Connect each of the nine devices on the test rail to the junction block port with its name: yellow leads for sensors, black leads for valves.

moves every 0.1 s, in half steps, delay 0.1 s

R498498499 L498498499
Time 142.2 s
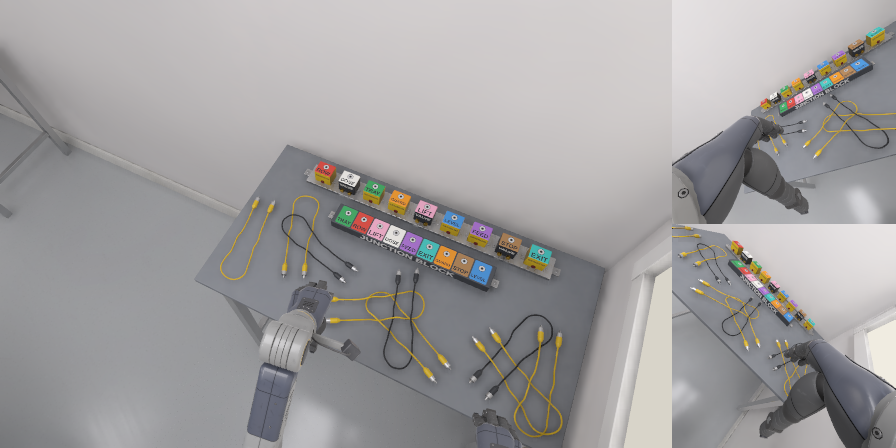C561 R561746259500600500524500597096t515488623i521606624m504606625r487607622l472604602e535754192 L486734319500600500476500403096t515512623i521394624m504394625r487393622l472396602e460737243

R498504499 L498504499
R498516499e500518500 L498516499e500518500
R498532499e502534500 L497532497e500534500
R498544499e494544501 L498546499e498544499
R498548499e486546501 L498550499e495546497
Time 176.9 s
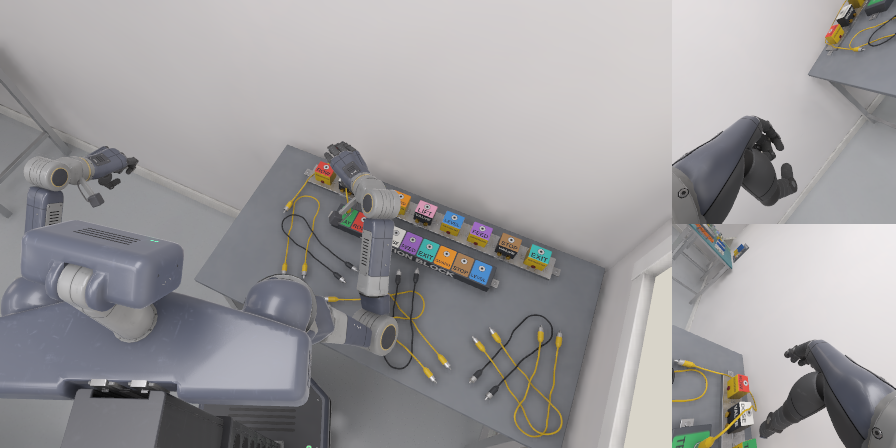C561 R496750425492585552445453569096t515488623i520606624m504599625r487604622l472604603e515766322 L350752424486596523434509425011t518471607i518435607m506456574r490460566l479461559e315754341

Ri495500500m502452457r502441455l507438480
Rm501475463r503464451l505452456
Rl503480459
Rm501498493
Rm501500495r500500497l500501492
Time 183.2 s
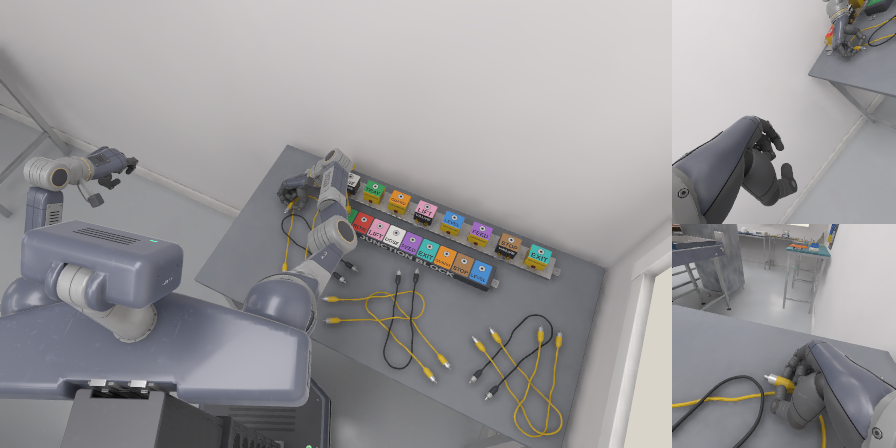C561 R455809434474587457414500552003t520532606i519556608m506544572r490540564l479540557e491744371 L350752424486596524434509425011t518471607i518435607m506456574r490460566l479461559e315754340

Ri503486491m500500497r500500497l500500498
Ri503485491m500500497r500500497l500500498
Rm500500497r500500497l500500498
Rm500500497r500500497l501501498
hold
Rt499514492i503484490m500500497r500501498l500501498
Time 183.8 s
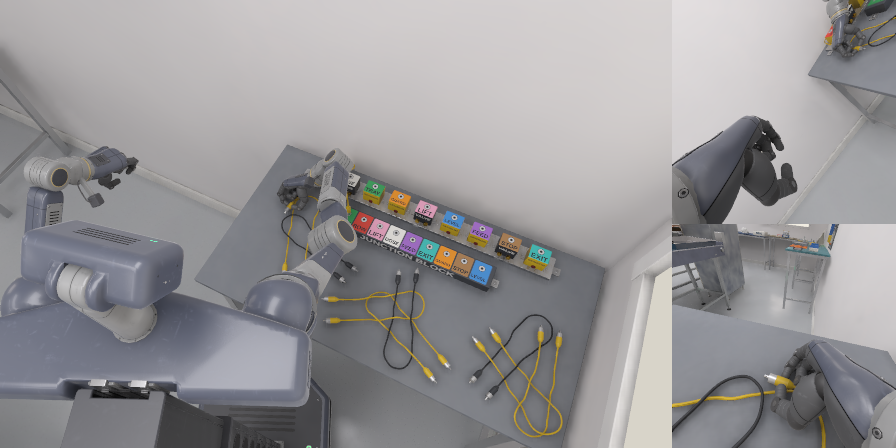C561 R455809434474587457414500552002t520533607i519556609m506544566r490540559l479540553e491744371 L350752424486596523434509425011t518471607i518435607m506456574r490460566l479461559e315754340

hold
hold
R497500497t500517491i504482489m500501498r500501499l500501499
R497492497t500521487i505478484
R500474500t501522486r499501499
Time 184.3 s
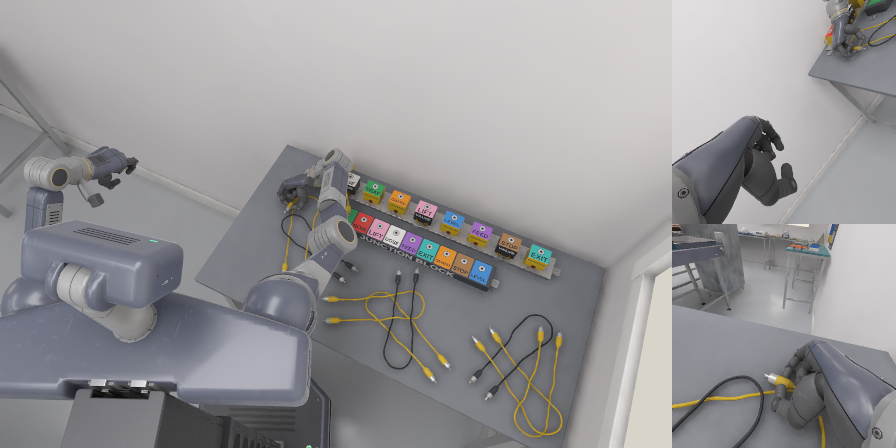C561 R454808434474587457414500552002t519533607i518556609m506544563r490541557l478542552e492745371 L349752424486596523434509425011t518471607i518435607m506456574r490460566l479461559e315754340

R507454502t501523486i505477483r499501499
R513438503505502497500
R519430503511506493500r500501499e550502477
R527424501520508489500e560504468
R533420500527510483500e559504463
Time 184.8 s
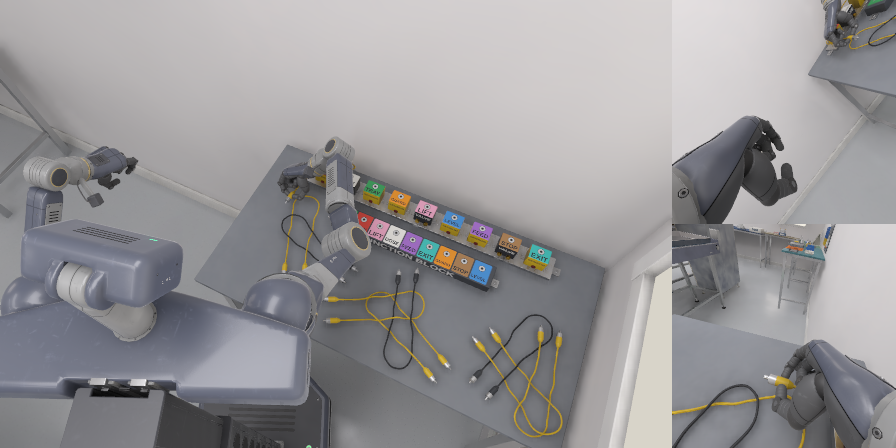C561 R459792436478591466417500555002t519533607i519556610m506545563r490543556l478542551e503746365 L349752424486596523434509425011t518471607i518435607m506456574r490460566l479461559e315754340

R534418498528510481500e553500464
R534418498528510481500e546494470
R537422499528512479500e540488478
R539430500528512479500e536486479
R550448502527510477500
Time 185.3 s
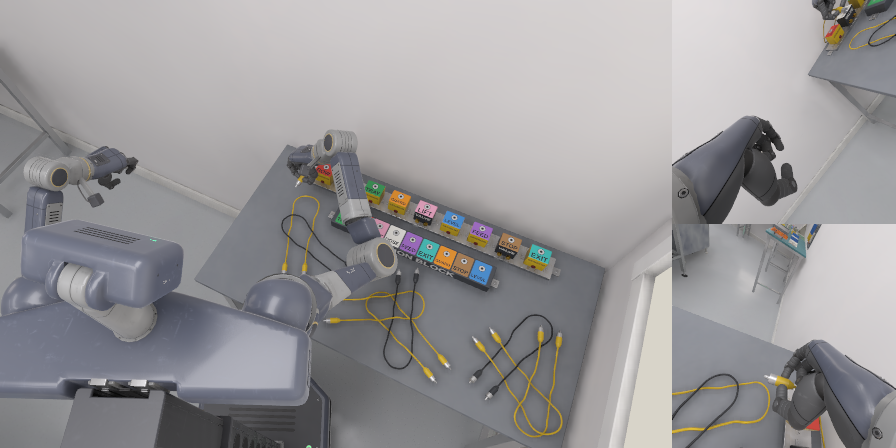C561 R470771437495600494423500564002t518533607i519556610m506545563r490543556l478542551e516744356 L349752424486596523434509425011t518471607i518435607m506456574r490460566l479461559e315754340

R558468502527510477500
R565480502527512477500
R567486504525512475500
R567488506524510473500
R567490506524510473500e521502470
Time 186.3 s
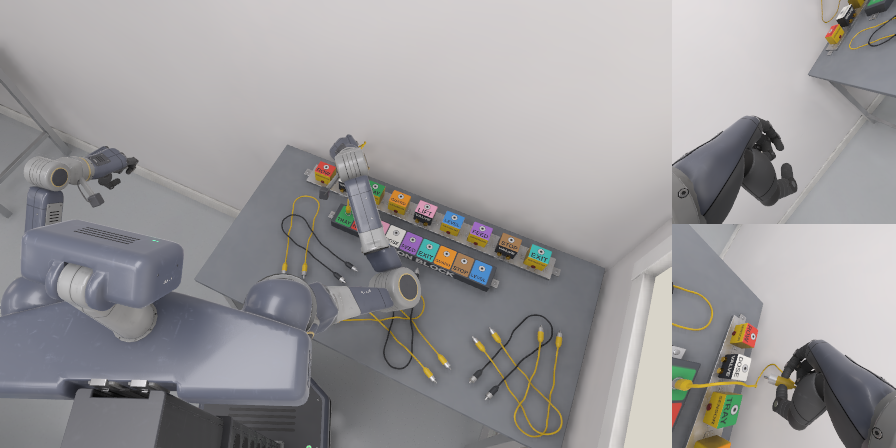C561 R508762442547581534440501580002t518533607i519556610m506545563r490543556l478542551e527747338 L350752424486596523434509425011t518471607i518435607m506456574r490460566l479461559e315754340

R564498507521510470500
R550520504519512470500
R533540502519512470500
R519556501519510470500e468550471
R510560500516510473500
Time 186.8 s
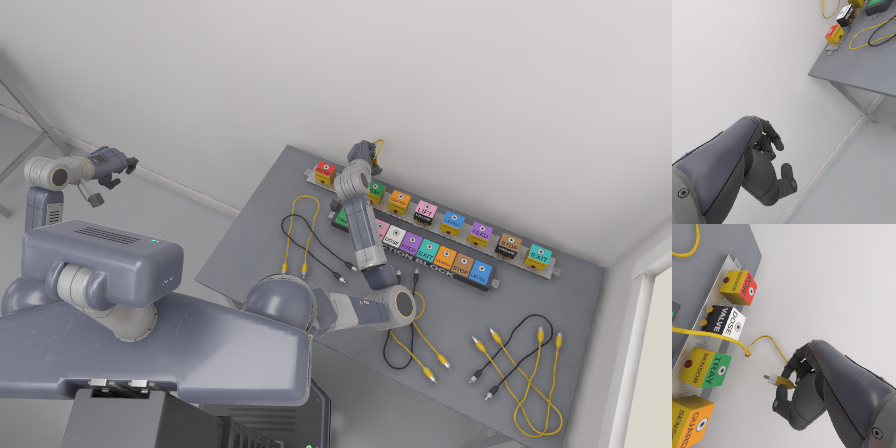C561 R522769444571558541449501586002t518533607i519556610m506545563r490543556l478542551e522757330 L350752424486596523434509425011t518471607i518435607m506456574r490460566l479461559e315754340

R503542497510506481500
R500520498506502490500t503523485
R503506497
hold
hold
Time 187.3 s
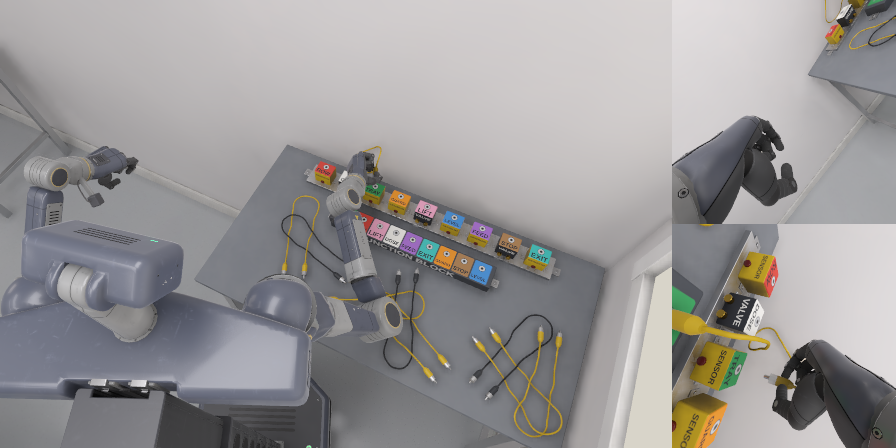C561 R522775444577549542452501587002t518533607i519556610m506545563r490543556l478542551e517762327 L350752424486596523434509425011t518471607i518435607m506456574r490460566l479461559e315754341

hold
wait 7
R501510498503502497500
R503524497507502496500
R505536497509500496500
R505542497511500495500
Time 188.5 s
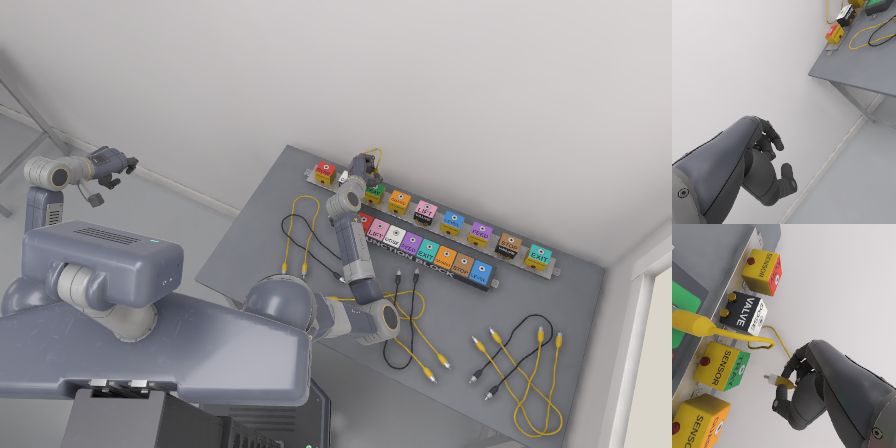C561 R523780444578545543452499588002t518533607i519556610m506545563r490543556l478542551e514766325 L350752424486596523434509425011t518471607i518435607m506456574r490460566l479461559e315754341

R501538496
R501528496
R501518498
R501510498
R501510498
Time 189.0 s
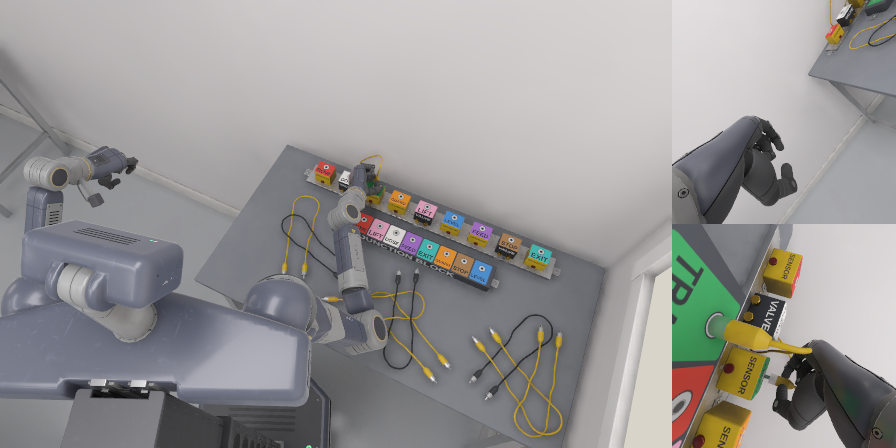C561 R523786444579542545452496588002t517533607i519556610m506545563r490543556l478542551e509770322 L349752424486596523434509425011t518471607i518435607m506456574r490460566l479461559e315754341

hold
hold
R501510498
hold
Rt505522486i505478484
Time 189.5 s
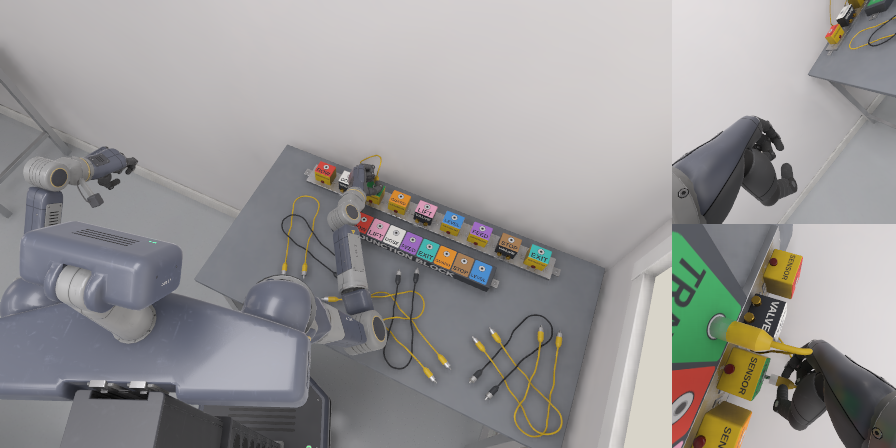C561 R523786444579542545452496588002t517533607i519556610m506545563r490543556l478542551e509770322 L349752424486596523434509425011t518471607i518435607m506456574r490460566l479461559e315754341

R501502498t505520487i505479485
R501494498i505480486
R502488500t504519488
R500484500i504481487
R500486498t502518489
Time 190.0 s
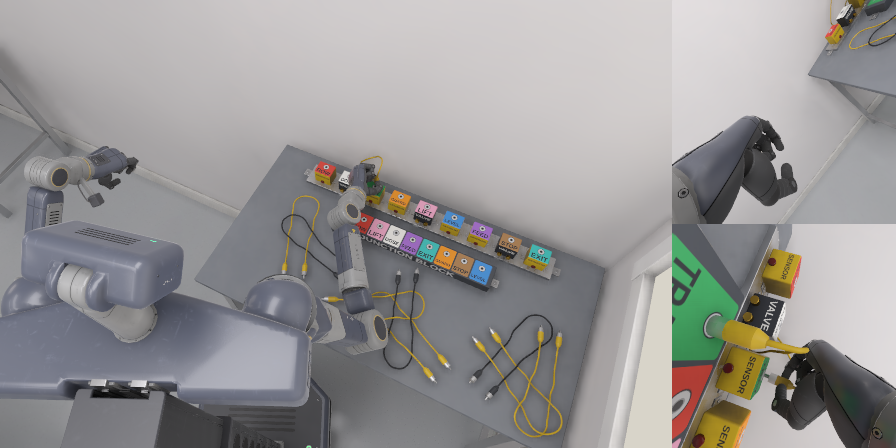C561 R524784444579543544452497588002t520533607i518556609m506545563r490543556l478542551e510769323 L350752425486596523434508425011t518471607i518435607m506456574r490460566l479461559e315754341

Ri504482487
hold
hold
hold
hold
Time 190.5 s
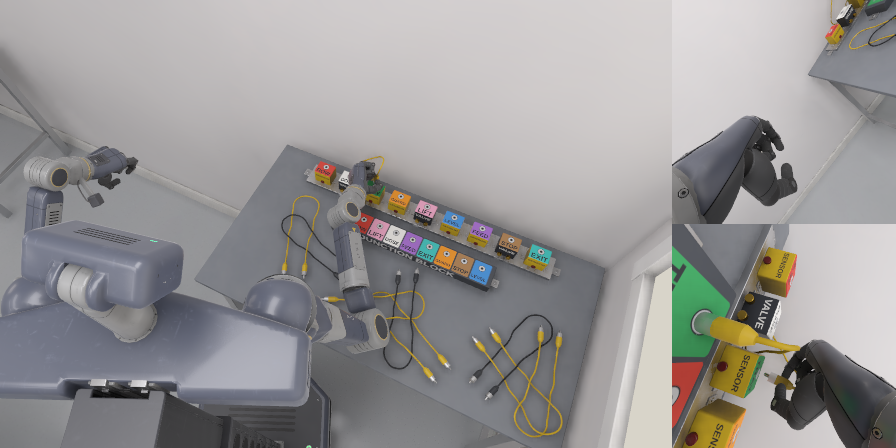C561 R524783444579543544452497588002t521533607i519556609m506545563r490543556l478542551e510769323 L350752424486596523434509425011t518471607i518435607m506456574r490460566l479461559e315754341

R501502496500500498500t501517490i504482488
R500504494497500497500
R500510494
R501514496498502499500
R501514498
R501508498500500500500
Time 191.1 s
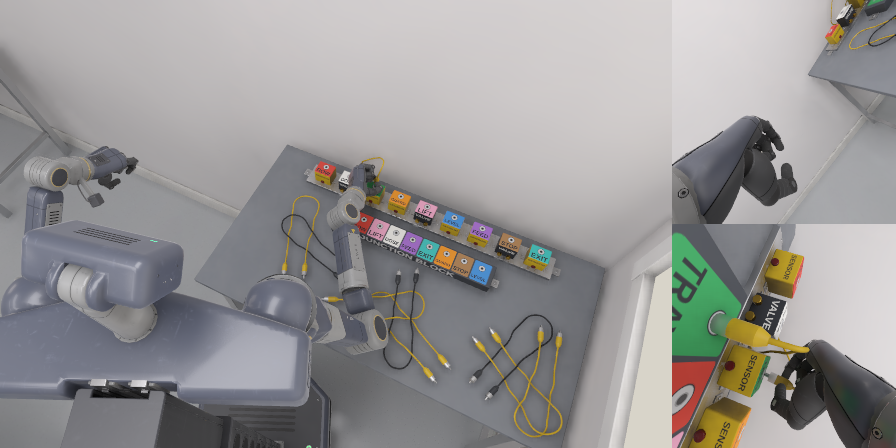C561 R524786443580542543453499588002t520533607i518556609m506545563r490543556l478542551e509769323 L350752424486596523434509425011t518471607i518435607m506456574r490460566l479461559e315754341

R501508498
hold
hold
hold
hold
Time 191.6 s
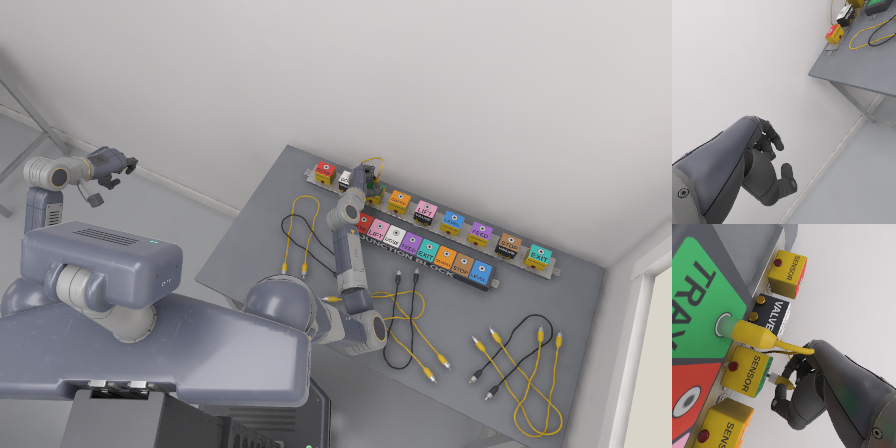C561 R524786443580542543453499588002t520533607i518556609m506545563r490543556l478542551e509770322 L349752424486596523434509425011t518471607i518435607m506456574r490460566l479461559e315754341

R500508498t502523485i506477482
R500514498t502525483i506475480
R499520496i506475479
R499526496
R499526496t503525483
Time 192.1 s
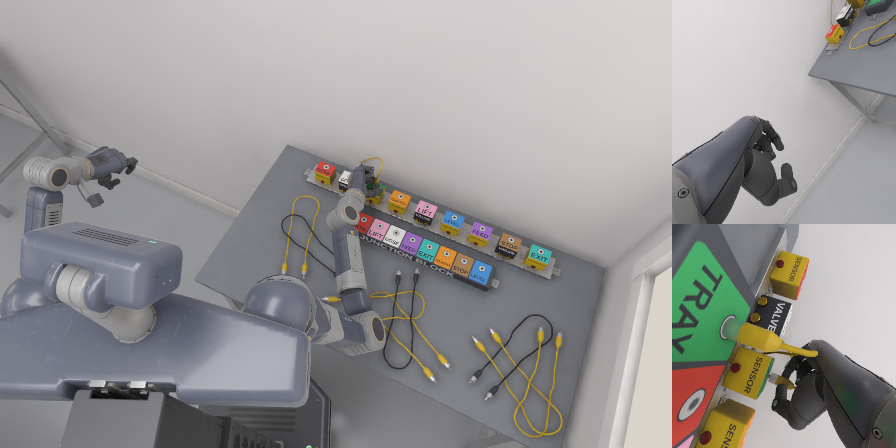C561 R523788443580542544452499588002t519534607i518556609m506545563r490543556l478542551e507771322 L349752424486596523434509425011t518471607i518435607m506456574r490460566l479461559e315754341

R501524496
R501524496t503525483
hold
R501524498
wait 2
R501516498e504496501
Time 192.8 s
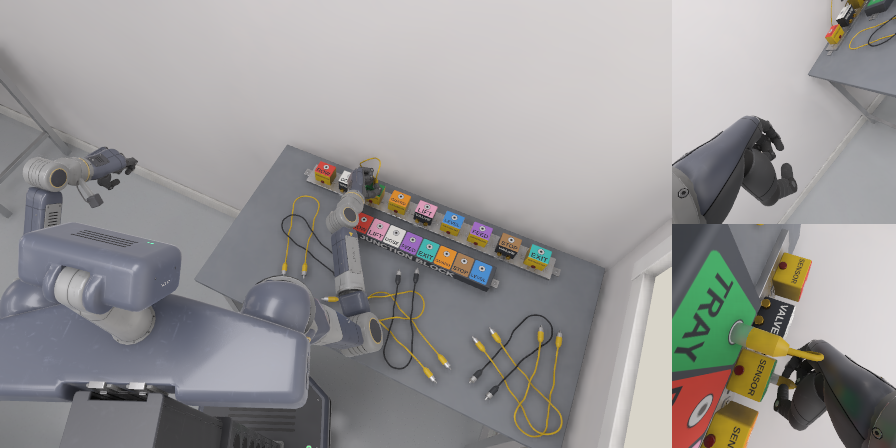C561 R523788443580541544452498588002t517534607i518557610m506545563r490543556l478542551e507771322 L349752424486596524434509425011t518471607i518435607m506456574r490460566l479461559e315754341

R501508498
R502500500
R502494500
R502492500
hold
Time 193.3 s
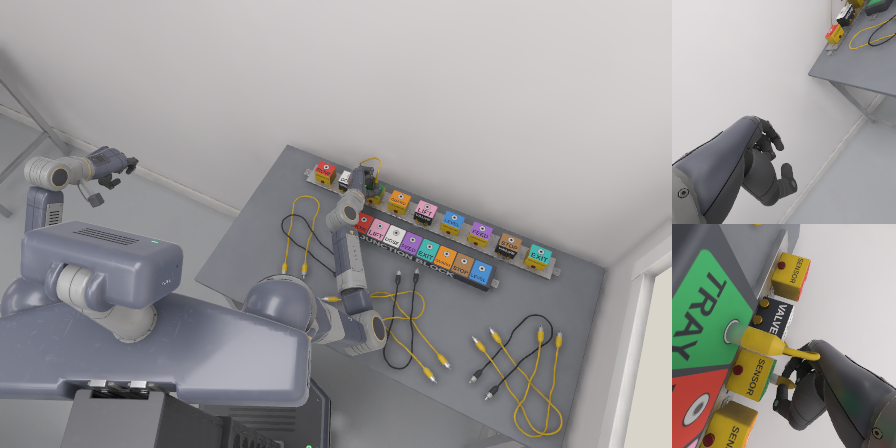C561 R523788443580543543453499588002t518534607i518556610m506545563r490543556l478542551e509770322 L350752424486596523434509425011t518471607i518435607m506456574r490460566l479461559e315754341

hold
Rt502520488i505479485
Rt500507496i501492496
Rt500499500i500501500
Rt500498500i500502500
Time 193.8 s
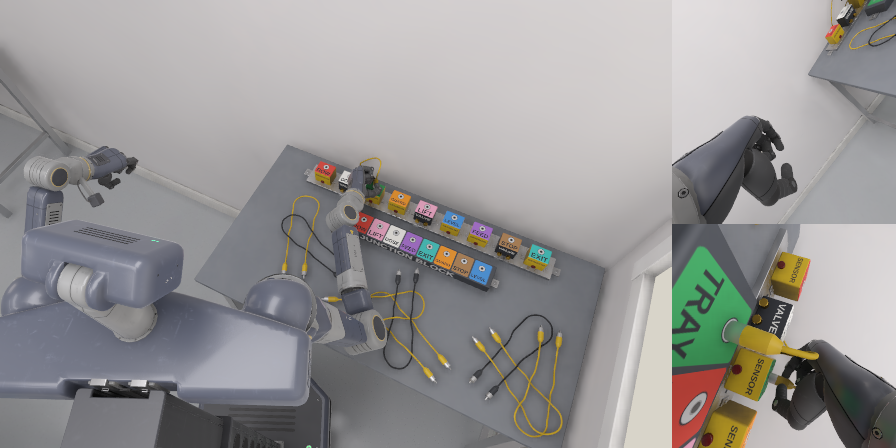C561 R523788443580542543453499588002t519533607i518557610m506545563r490543556l478542551e509770322 L349752424486596523434509425011t518471607i518435607m506456574r490460566l479461559e315754340

Rt500497500i500503500
Rt499496500i500504500
Rt498493499i499509498m500499505r500500503l501498503
Rt498497499i499506498m500498507r500499504l500499503
Rt499501499m500499509r500498507l500498505
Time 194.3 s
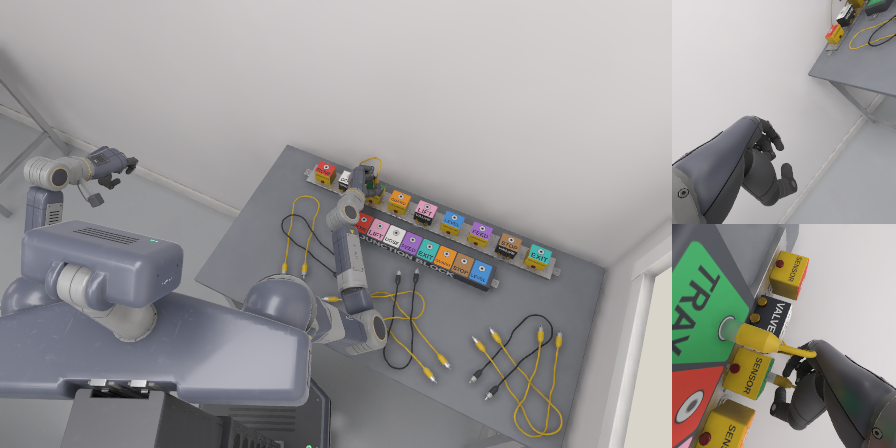C561 R523787443580542543453499588013t518526607i518565609m506544565r490542558l479541553e509769322 L350752424486596523434509425011t518471607i518435607m506456574r490460566l479461559e315754341

Ri500499500m500500506r500499504l500499503
Ri500499500m500501504r500501503l500500503
R499496496r500500502l500500502
R497490495r500500502
R490480492m500500501l501500501
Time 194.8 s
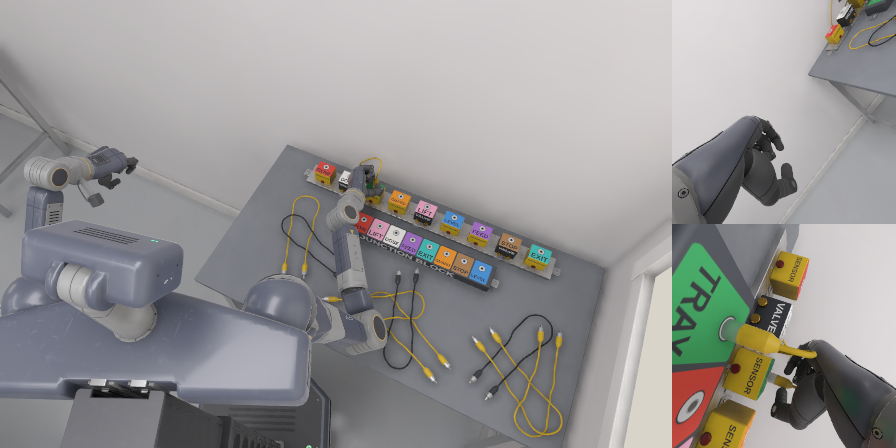C561 R523787443580542543453499588011t517528606i517565608m506544573r490541564l478540558e509769322 L350752424486596523434509425011t518471607i518435607m506456574r490460566l479461559e315754340

R481468488r500499501l501500501
R471456483r500499501
R461448477r500499501l500499501
R454438472
R449432469
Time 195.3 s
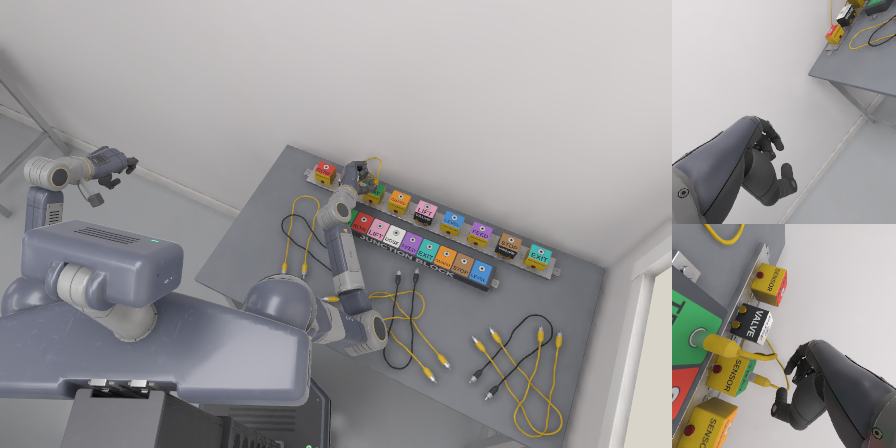C561 R515776439580542543452499588011t517529606i517565608m506543574r490540566l479539559e509770322 L350752424486596523434509425011t518471607i518435607m506456574r490460566l479461559e315754340

R454430466499500504500e510490516
R467436467496500509500
R490452468492498518500
R513468468490496527500
R525478467490496533500
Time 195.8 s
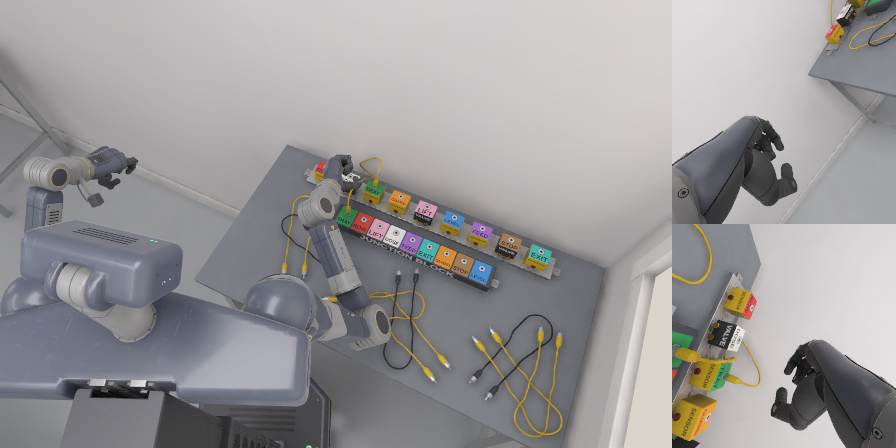C561 R507760431574552543451498587011t517529606i517565608m506543574r490540566l478539560e513766324 L349752424486596523434509425011t518471607i518435607m506456574r490460566l479461559e315754340

R529480468488496536500
R529482468486494536500
R527482468486494534500
R527482468486494534500
R530484470486492536500
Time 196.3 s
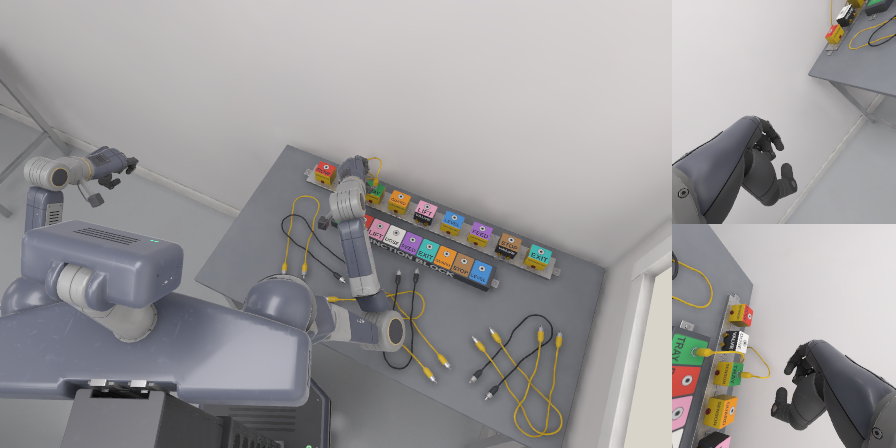C561 R513756422550578538449491586011t517529606i517565608m506543574r490540566l478539560e521761321 L350752424486596523434509425011t518471607i518435607m506456574r490460566l479461559e315754340

R530484470488492536500
R527484468488492534500
R526486471487492532500
R522486474488492528500
R514490482492496518500
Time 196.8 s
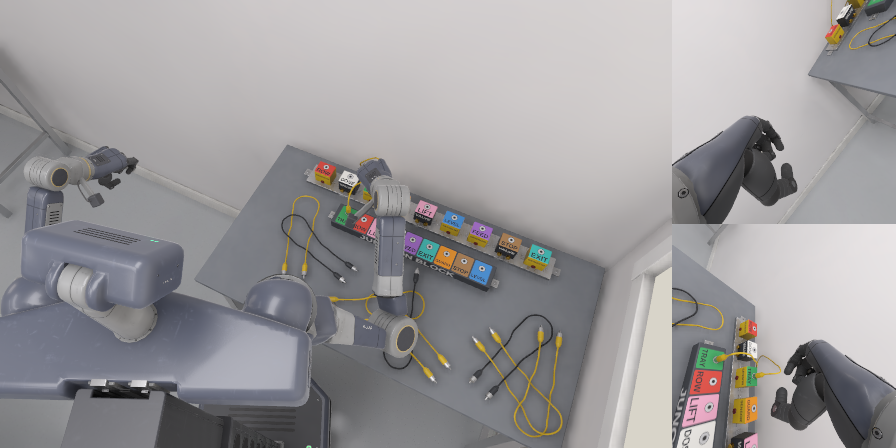C561 R521752413517594530446484583011t517529606i517565608m506543574r490540566l478539560e526756319 L350752424486596523434509425011t518471607i518435607m506456574r490460566l479461559e315754340

R506494492496498509500
R501498496
hold
R500500498500500500500
R500500498e506494499
